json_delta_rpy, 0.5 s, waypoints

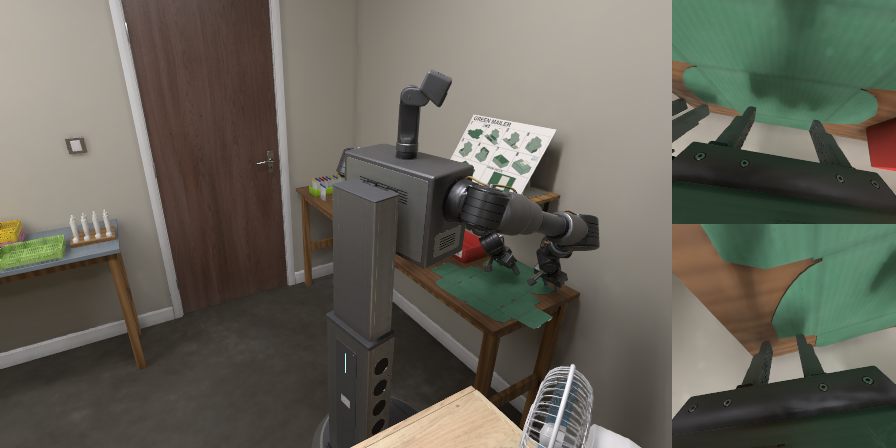R 706 -241 32, 58 4 -81, 7 99 10, 34. L 674 -72 48, 64 -14 -75, 22 98 0, 76. Base. Camera -824 -777 928, 56 72 -41, 78 -62 -1

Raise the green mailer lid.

{"right": {"position": {"x": -0.3, "y": 1.0, "z": 0.6}}, "left": {"position": {"x": 5.2, "y": -3.0, "z": -11.9}, "rotation": {"roll": -0.2, "pitch": -0.6, "yaw": -0.5}}, "base": {"forward": -0.1, "left": 0.0, "turn_left": 0.0}}
